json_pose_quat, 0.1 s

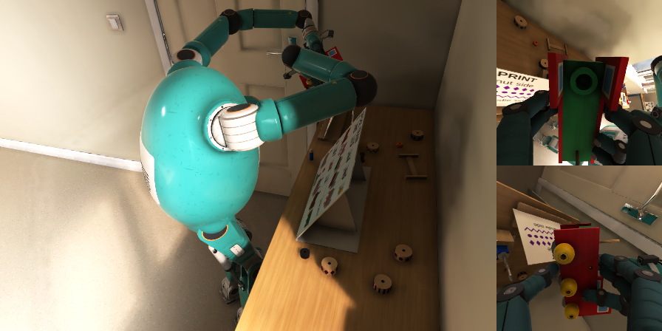R 487 118 314, 66 44 -61, 3 79 61, 61, tips 0 -39 145, 12 39 146, -12 39 147. L 548 129 321, -8 -82 -57, -56 -43 71, 52, tips 0 36 145, 12 -32 146, -12 -33 146. Base. Camera -230 -944 907, 27 73 -62, 90 -43 -11
{"right": {"position": [0.487, 0.118, 0.314], "rotation": [0.326, 0.127, 0.889, 0.296], "gripper": 0.061, "thumb": [0.000, -0.039, 0.145], "index": [0.012, 0.039, 0.146], "middle": [-0.012, 0.039, 0.147]}, "left": {"position": [0.548, 0.129, 0.321], "rotation": [0.453, 0.841, -0.278, 0.101], "gripper": 0.052, "thumb": [0.000, 0.036, 0.145], "index": [0.012, -0.032, 0.146], "middle": [-0.012, -0.033, 0.146]}, "base": [0.000, 0.000, 0.000]}

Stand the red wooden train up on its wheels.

{"right": {"position": [0.486, 0.118, 0.314], "gripper": 0.068, "thumb": [0.000, -0.044, 0.145], "index": [0.012, 0.042, 0.146], "middle": [-0.012, 0.042, 0.147]}, "left": {"position": [0.548, 0.129, 0.322], "gripper": 0.037, "thumb": [0.000, 0.007, 0.137], "index": [0.012, -0.009, 0.140], "middle": [-0.012, -0.010, 0.140]}}
